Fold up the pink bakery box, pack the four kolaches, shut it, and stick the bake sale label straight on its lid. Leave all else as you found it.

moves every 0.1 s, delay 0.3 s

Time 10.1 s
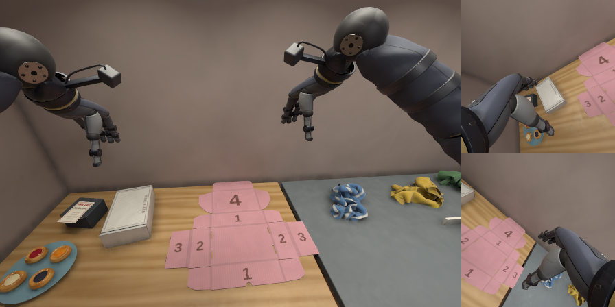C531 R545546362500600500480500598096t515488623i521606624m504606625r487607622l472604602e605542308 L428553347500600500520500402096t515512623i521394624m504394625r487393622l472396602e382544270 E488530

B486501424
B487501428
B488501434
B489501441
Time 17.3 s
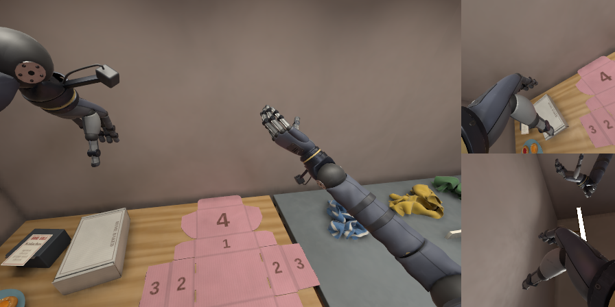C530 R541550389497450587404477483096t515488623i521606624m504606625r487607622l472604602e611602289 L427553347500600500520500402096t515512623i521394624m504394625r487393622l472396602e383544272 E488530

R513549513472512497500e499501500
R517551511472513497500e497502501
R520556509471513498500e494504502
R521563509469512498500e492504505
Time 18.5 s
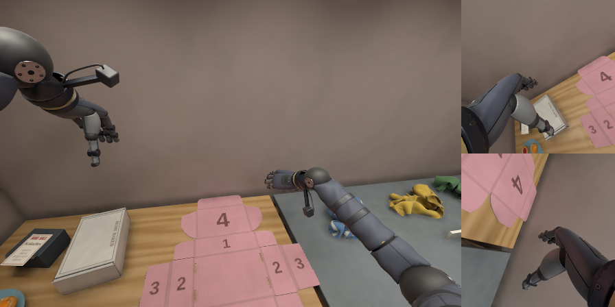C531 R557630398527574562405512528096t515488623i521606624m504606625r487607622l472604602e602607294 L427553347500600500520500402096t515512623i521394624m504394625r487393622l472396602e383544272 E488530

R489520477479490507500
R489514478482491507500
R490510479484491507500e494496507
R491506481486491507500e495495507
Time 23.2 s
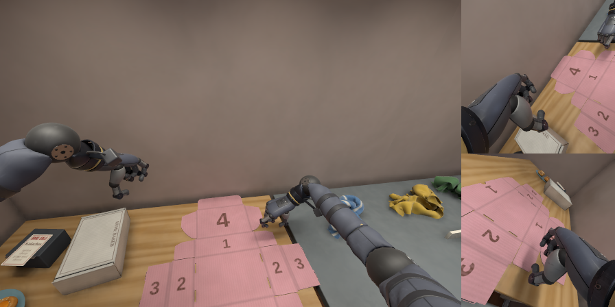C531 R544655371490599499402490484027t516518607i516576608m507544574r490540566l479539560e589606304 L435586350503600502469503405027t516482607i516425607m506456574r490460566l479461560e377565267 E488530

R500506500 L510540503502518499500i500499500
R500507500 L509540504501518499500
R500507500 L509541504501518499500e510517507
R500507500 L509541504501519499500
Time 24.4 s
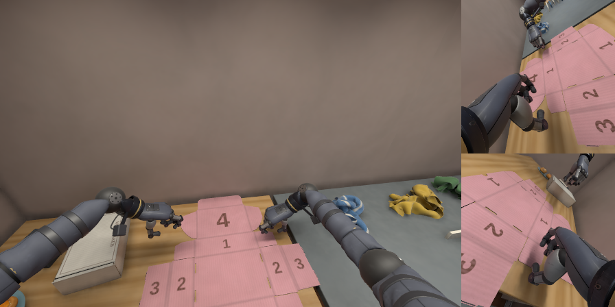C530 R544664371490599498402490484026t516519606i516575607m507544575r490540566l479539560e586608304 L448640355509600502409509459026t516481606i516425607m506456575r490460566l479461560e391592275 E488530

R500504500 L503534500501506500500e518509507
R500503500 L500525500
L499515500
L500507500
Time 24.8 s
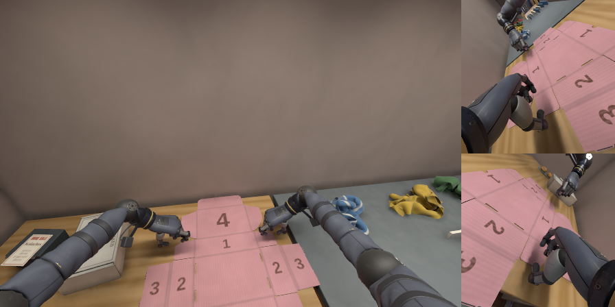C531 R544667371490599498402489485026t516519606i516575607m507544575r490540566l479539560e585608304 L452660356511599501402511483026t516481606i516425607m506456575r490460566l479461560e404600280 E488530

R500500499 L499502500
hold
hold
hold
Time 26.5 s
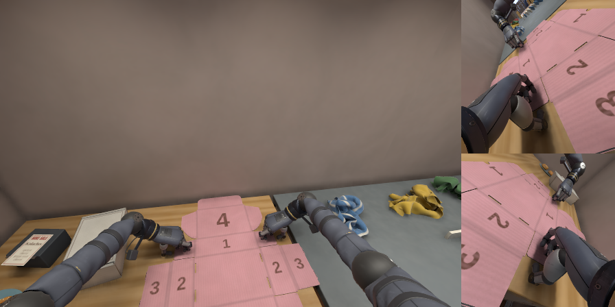C530 R544673371489599499402489485025t516519606i516575607m507544575r490540566l479539560e583610304 L452673357511599502402512485025t516481606i516425607m506456575r490460566l479461560e411604282 E488530

R497503499500500499500 L503503500500500501500t501501501
R493503498500500497500 L507503501499500502500
R489502498t501499501 L511502501t501501501
R489501498 L512501501
R493498499 L508498501
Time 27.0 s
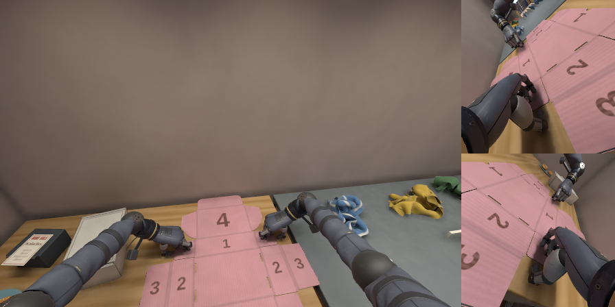C530 R544673371489599499402489485026t516519606i516575607m507544575r490540566l479539560e583610304 L452673357510599503402511485026t516482606i516425607m506456575r490460566l479461560e411604282 E488530

R495495499499500502500 L506495500500500498500t500499500
R495491499499500503500t500503499 L505491500t500497499
R495488499500500503500t499504498 L506488500501500497500t500496498
R494486498 L507485500t499495498
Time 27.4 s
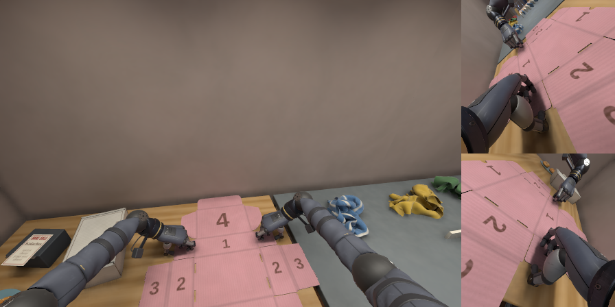C530 R541673370491600499401491485029t517516608i516575607m507544575r490540566l479539560e583611303 L455673357509600502402509484029t517484608i516425607m506456575r490460566l479461560e412604283 E488530

R492486498t498505497 L509485500t499494497
R490486498t499506497 L511485501t499494497
R488486498499499500500t499507496e504496500 L513486501499501500500t499493496
R485488497500499494500 L516487502498501506500e502488509
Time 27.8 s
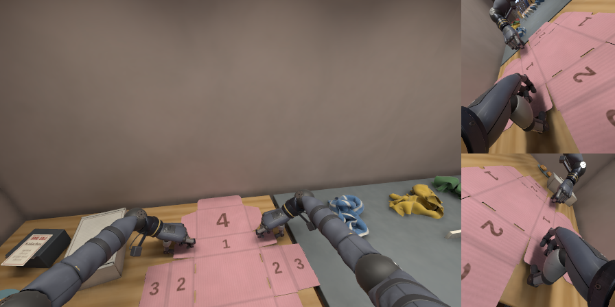C530 R541669370489599499402489486030t517515608i516575607m507544575r490540566l479539560e584610303 L455669357511599503402511484030t518485608i516425607m506456575r490460566l479461560e409603282 E488530

R482491497502500488500t500506497 L519490502498501512500t499493497e506484514
R480495497502500484500t499505498 L521494502497501516500e512484516
R481499497502499483500 L521498502496501517500e518485518
R481502497502499483500 L520501503496501517500t499496498
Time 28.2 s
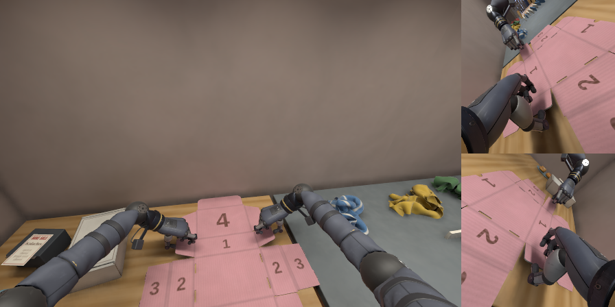C530 R538662370493600499401493485027t517518606i516575607m507544575r490540566l479539560e587609304 L457662358507600502402507484027t518482606i516425607m506456575r490460566l479461560e408600284 E488530

R482503498501500486500t501502499 L519503503497500514500t499497499
R484503498499500499500 L517503502499500501500t498498499
R488502499497500512500t501500500 L512502502501500488500t499500500
R491503499496500518500t500499501 L507503502502500482500t499501501
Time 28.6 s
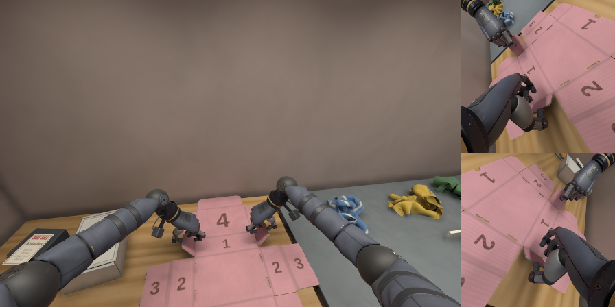C530 R534658370515599504402515486024t516521605i516575607m507544575r490540566l479539560e585606307 L462658359485599498402485485024t517479605i516425607m506456575r490460566l479461560e414592291 E488530

R492504499496499519500t500498501 L506504502502500481500t500502502
R493505499496499519500t500497502 L506505502503500481500t499503502
R495506500496500519500t499497502 L505507502503500481500
R495509500496500519500t500496502 L505508502502501481500t498504502
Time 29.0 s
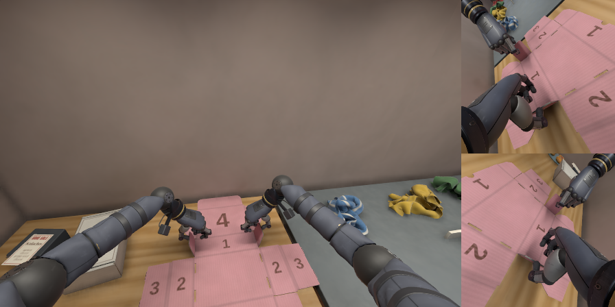C530 R527656369508600503401509486022t517522604i516575607m507544575r490540566l479539560e583607307 L468656360491600499402491484022t516477604i516425607m506456575r490460566l479461560e414594291 E488530

R494511500496500519500 L505510502502501481500t498506503
R492512499499500518500t500493502 L507512502505500483500t499508503
R490514498504499516500t500490503 L510512502509500485500t499508502e501519487
R487506497508499516500 L514505501513501487500t500503501
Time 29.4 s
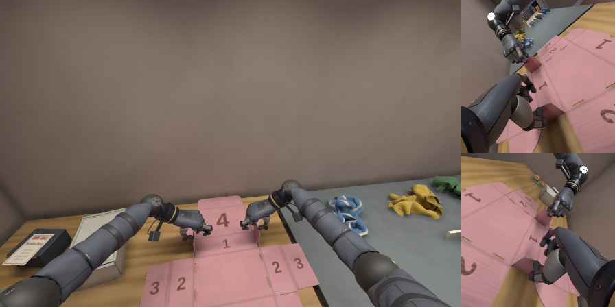C530 R524654369481598499403481485021t516523605i516575607m507544575r490540566l479539560e583611304 L472654361518598504403519485020t516476605i516425607m506456575r490460566l479461560e412601287 E488530

R487505494509499516500 L514505498514502488500t501501500
R488509494510498514500t499500500 L513509498514502490500
R489513496509498512500t500501500 L511513500512502492500t502499499
R491515498505499507500t501502499 L509515501507501494500t501498499
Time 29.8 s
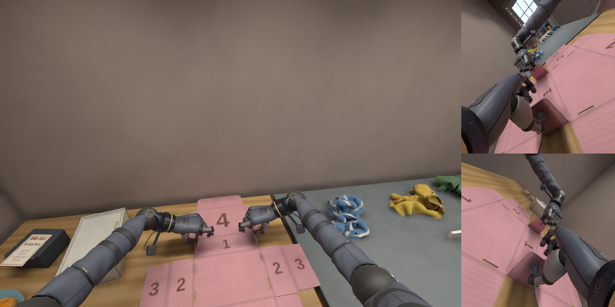C531 R519658366458591503411459482029t516515607i516575607m507544575r490540566l479539560e581616298 L477658360539591515409541490029t514485607i516425607m506456575r490460566l479461560e414608279 E488530

R492515499501499503500t501502499 L509515501t501498499
R494514499500500500500 L507514501501500501500t502498500
R495513499501501498500t502501500 L505513501500499503500
R497509499501500497500t501501500 L503508500t502499500
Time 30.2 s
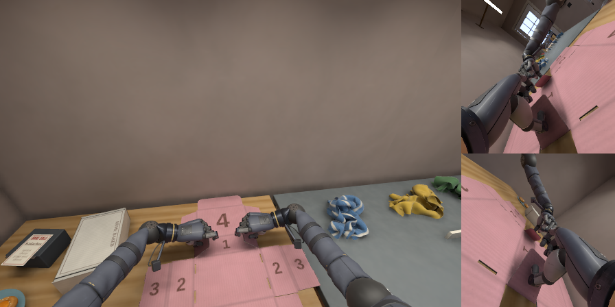C530 R514661365443582512419447475029t516516607i516575607m507544575r490540566l479539560e577621295 L482661361550582528415552500029t516484607i516425607m506456575r490460566l479461560e419615277 E488530

Rt502501500
hold
Lt501499499
R500500500 L500501500
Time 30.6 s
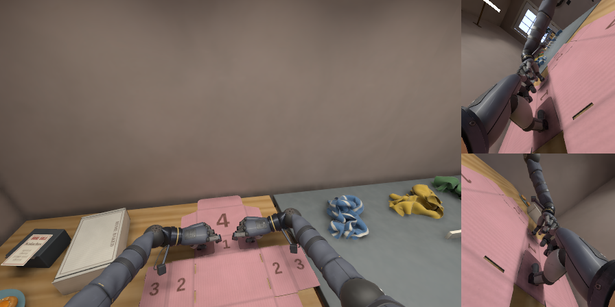C530 R511667365444582513418449474026t517518607i516575607m507544575r490540566l479539560e575622295 L485667361549582529414551500027t517482607i516425607m506456575r490460566l479461560e423616278 E488530

R500496499499500501500 L499496500499500500500
R501489499 L498488499t502500500
R503478499498501499500 L496478497498500500500
R506469498498501498500 L494470495497499501500
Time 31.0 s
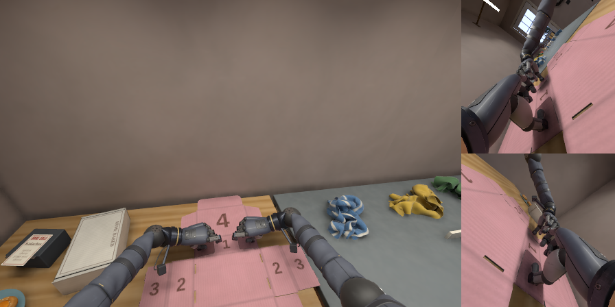C530 R512667365445583512418449474026t517518606i516575607m507544575r490540566l479539560e575622295 L485667361549582529414551499025t517481606i516425607m506456575r490460566l479461560e423616278 E488530

R512463494497501494500t499500500 L489463492496499504500t499500500e467486495
R520463490496501491500t498500500e533488496 L484462485494499508500t498500500e460479495
R528473482496502489500 L480473475493498510500
R533487475496502488500 L477487465492498510500
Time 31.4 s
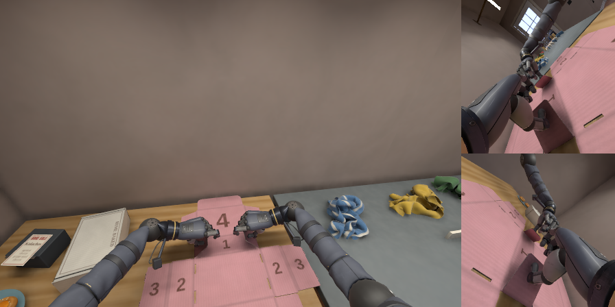C531 R514657364447584511416450476026t518519606i516575607m507544575r490540566l479539560e579621294 L483657359547584526413549497026t519481606i516425607m506456575r490460566l479461560e417614276 E488530

R534499469496501488500 L477498459492499510500
R533505467496501489500 L479504457493499509500
R531509464497501490500 L482509456494499508500
R528510462497500492500 L485510456494499507500e474490475
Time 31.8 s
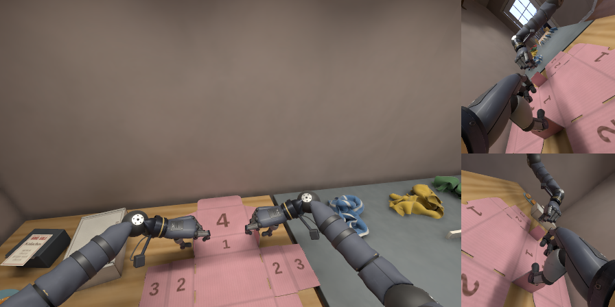C531 R526647356463592507408464481026t516519606i516575607m507544575r490540566l479539560e594617290 L473647347533593518407535490026t517481606i516425607m506456575r490460566l479461560e399607271 E488530

R525511461497500493500 L489511455494500506500
R523512460497500493500 L491512454495500506500
R522513459498500493500 L493514454496500506500
R521515460498500493500 L493515455496500506500
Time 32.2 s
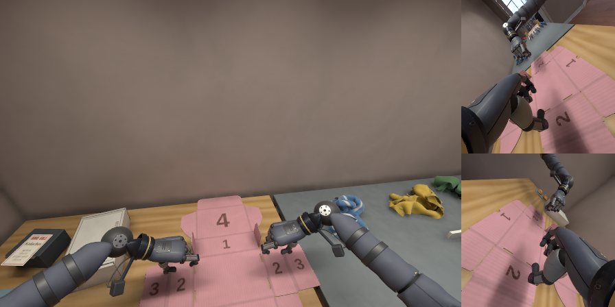C531 R540651340476597503404477484026t516519606i516575607m507544575r490540566l479539560e609613278 L465651328521597511404523486026t517481606i516425607m506456575r490460566l479461560e386602260 E488530

R519520465498500494500 L494520461496500505500
R515525472498500495500 L495525468496500504500
R509527483 L497527482
R503526494499500499500 L498525494
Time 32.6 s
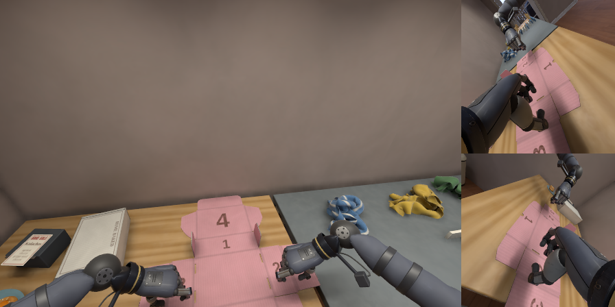C530 R548656324485599501402485484026t516519606i516575607m507544575r490540566l479539560e620607265 L462656311514599506402514485026t517481606i516425607m506456575r490460566l479461560e379600250 E488530

R500519500 L499518500
R500510501 L500511500
R500504500
L500501500
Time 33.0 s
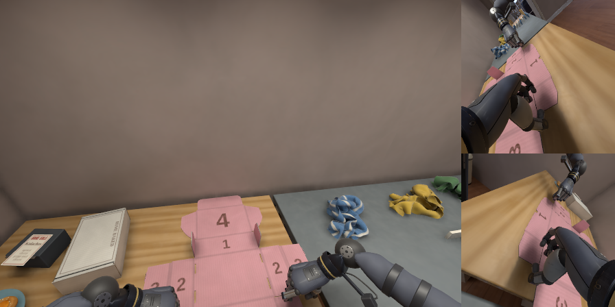C530 R553667316489599499402489485026t516519606i516575607m507544575r490540566l479539560e622607259 L460667302510599502402510484026t517481606i516425607m506456575r490460566l479461560e378602245 E488530

hold
hold
R499506500500500499500 L501507501499500501500e502500504
R498512500 L502512501e504503506
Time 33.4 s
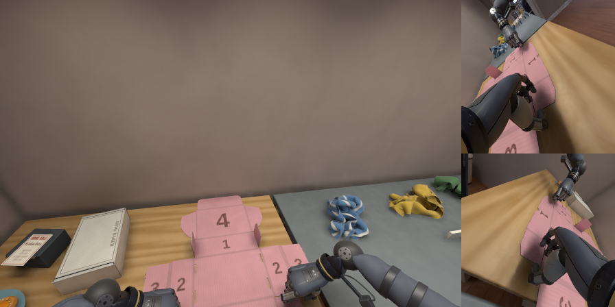C530 R553670316489599499402489485026t516519606i516575607m507544575r490540566l479539560e621608259 L460670301510599502402510484026t517481606i516425607m506456575r490460566l479461560e379603245 E488530

R496510499 L504510501
R494504499 L505505501
R491502498 L509502501
R490501498 L511501501
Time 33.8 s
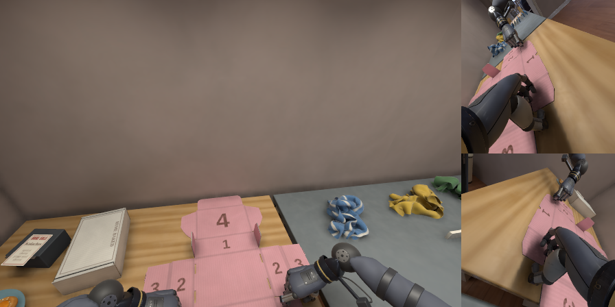C530 R552673316490600498402490485026t516519606i516575607m507544575r490540566l479539560e620609259 L460673302509600501402510484026t517481606i516425607m506456575r490460566l479461560e380604246 E488530

R492498499 L508498501
R494495499 L506494500500501498500t500498500
R495491498499500503500 L506491500500501497500
R494488498t499505498 L506488500501500497500t499496498
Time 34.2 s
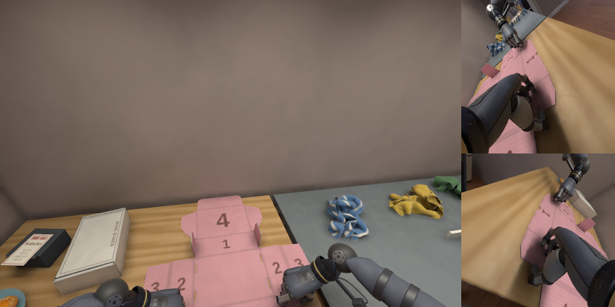C530 R550673316491600499402491485028t517517607i516575607m507544575r490540566l479539560e620610260 L463673303508600501402509484028t517483607i516425607m506456575r490460566l479461560e381605248 E488530

R493487497 L507486499t498494497
R492486497t498507497 L508485500
R490485497t498508496 L511484501t498493496
R487485497 L513485502499501500500t499492496
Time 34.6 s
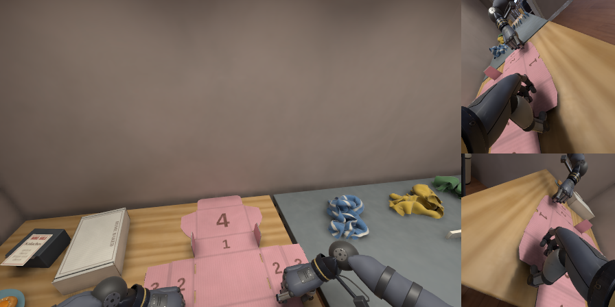C531 R549670316490599498402490485030t517514608i516575607m507544575r490540566l479539560e620609260 L464670303511599502402511485030t518486608i516425607m506456575r490460566l479461560e380604247 E488530

R485488497500499495500t499509495 L516487501498501505500t498492496
R482492496501499489500 L519490502498501511500t498492496
R480496496502500485500 L520494502497500515500t498493497
R480499496502500484500t499506497 L521498503497500517500t498493497
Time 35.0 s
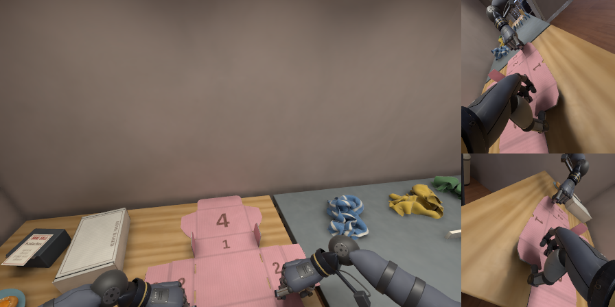C530 R547664316490600499402490485029t517515608i516575607m507544575r490540566l479539560e621607261 L465664303510600502402510485029t518485607i516425607m506456575r490460566l479461560e380602249 E488530

R481502496501500484500 L520501503496500516500
R481504497500500487500 L519503503497500513500t499496498
R484503498499500499500t501501500 L515504503499500501500t500498499
R488503498497499512500t501499501 L511503503501501489500t500500501
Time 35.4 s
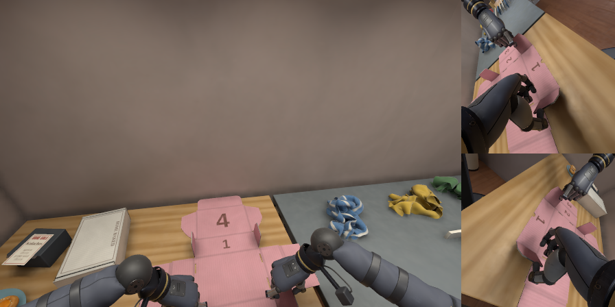C530 R543659316512599503402512485024t516521605i516575607m507544575r490540566l479539560e618608269 L470659304488599499402488484024t517480605i516425607m506456575r490460566l479461560e386602262 E488530

R492503498496499518500t500497502 L507503502501500482500t499502502
R493504499495500519500t499496502 L506503501502500481500t499503502
R494505499495500519500t500495503 L505505502502500481500t499504503
R495506500496500519500t500495503 L505506502502500480500t500505503
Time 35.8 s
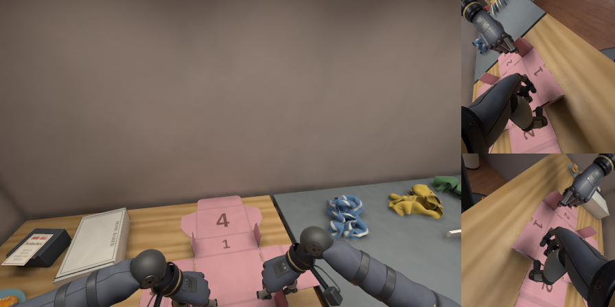C530 R536656314512599503402512484020t516524603i516575607m507544575r490540566l479539560e614611273 L477656305487599499402487485020t516476603i516425607m506456575r490460566l479461560e391603267 E488530

R496508500496500519500t500494503 L504508502503500480500t500506503e492507478
R496510501496500519500t500492503 L504509502503500481500t500508503e495509479
R493511500496500518500t501489504 L506511503502500483500t500511504
R488507500497501517500t501492502 L511506504502500484500t500507502
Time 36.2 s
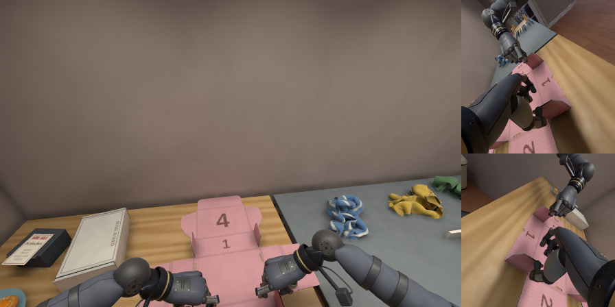C530 R532654314485599499402485484020t515525604i516575607m507544575r490540566l479539560e617611267 L481655306516599503402516485019t515475604i516425607m506456575r490460566l479461560e386605258 E488530

R487504498498501515500 L513504502502500485500
R487506497498500514500 L513506501502499486500t501501500
R488510497498499512500t500501500 L512510501502499488500t501499500
R489513498498500509500t501502499 L511513502502500490500t501498499
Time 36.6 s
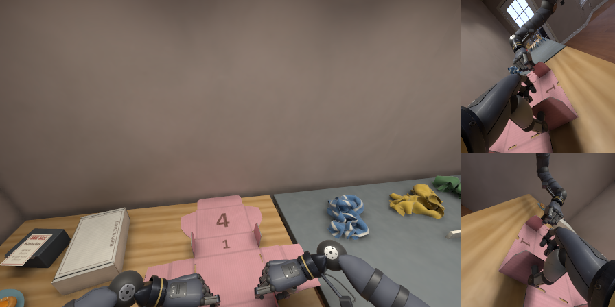C531 R528657312464593494408463486030t516515608i516575607m507544575r490540566l479539560e615616259 L484657305536593505408537486029t515485608i516425607m506456575r490460566l479461560e386610250 E488530

R490514499499500506500t501503499 L510514502501500494500t501497499
R492515499499500503500 L508514501501500497500
R494514499500500500500t501502499 L506514501501500500500t501498500
R495513499501500497500 L505513500500500503500
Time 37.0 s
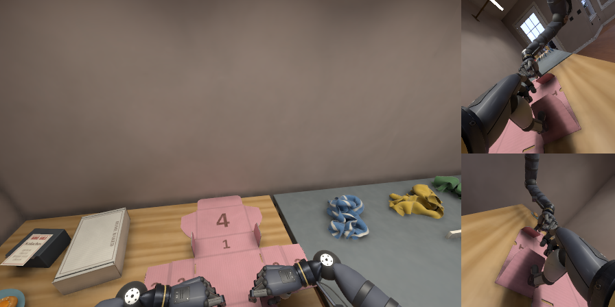C531 R522661311447584492417446487029t516515607i516575607m507544575r490540566l479539560e609622256 L491661306553584508417554487029t516484607i516425607m506456575r490460566l479461560e392618245 E488530

R497508499t501501500 L503508500t501499500
Rt500501500
hold
hold
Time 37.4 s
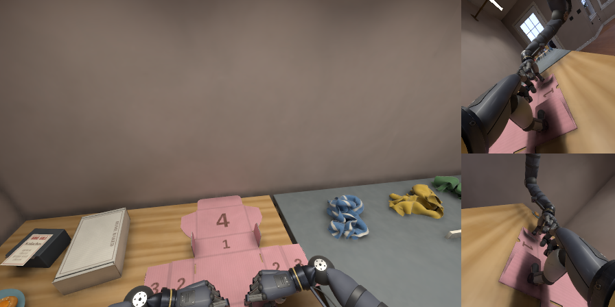C530 R520667311448585492416447487027t517518606i516575607m507544575r490540566l479539560e605625256 L493666307552585508416553487027t517482607i516425607m506456575r490460566l479461560e396622245 E488530

R500496500 L500496500t501499499
R501488500 L499488499
R503476501500500500500 L496476500500500501500e488486506
R507467503500500498500 L493467501499500502500e483479510
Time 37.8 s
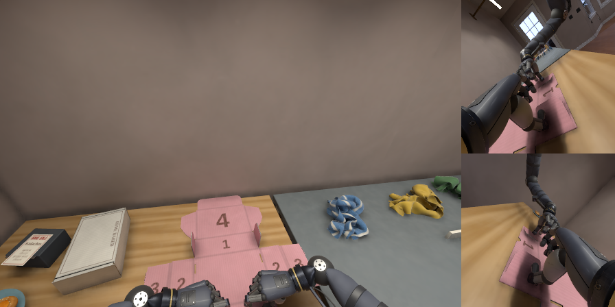C530 R520667311448585492416448487026t517518606i516575607m507544575r490540566l479539560e605625257 L493666307552585508416553487026t517482607i516425607m506456575r490460566l479461560e396622246 E488530

R513462512501500493500 L484462507499500506500t499500500
R519463521501500489500t499500500 L476463513498500511500t498500501
R523476533502500488500 L467476523498500513500
R527492540502500488500 L462492530497500512500
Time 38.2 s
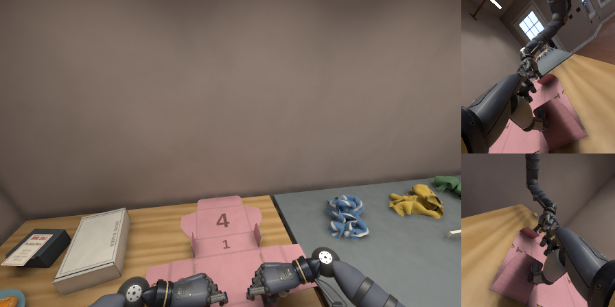C530 R522656312450586492415450487026t517519606i516575607m507544575r490540566l479539560e609622258 L491656307550586508415550487025t518481606i516425607m506456575r490460566l479461560e391616248 E488530

R531503541502500488500 L457504530497500511500
R536508538502500489500 L454508525498500511500
R541511531501500490500 L452511516499500510500
R544513524501500491500 L450513509499500509500e490488496
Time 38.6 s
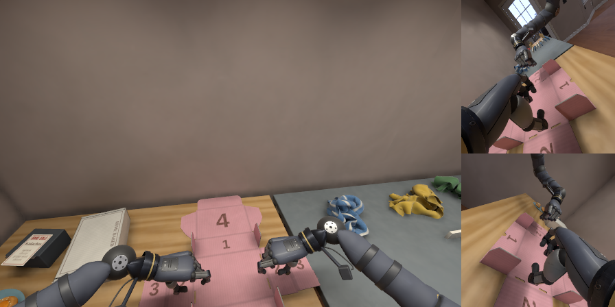C531 R533648327467594495407466486026t516519606i516575607m507544575r490540566l479539560e613614269 L475648318533594505407534485025t516481607i516425607m506456575r490460566l479461560e385605255 E488530

R546515520502500492500 L449515504499500508500e490489493
R546516519502500492500 L450516503499500508500e492492494
R542521517501500493500 L455521502499500507500e495496494
R535526513501500494500 L463526502499500506500
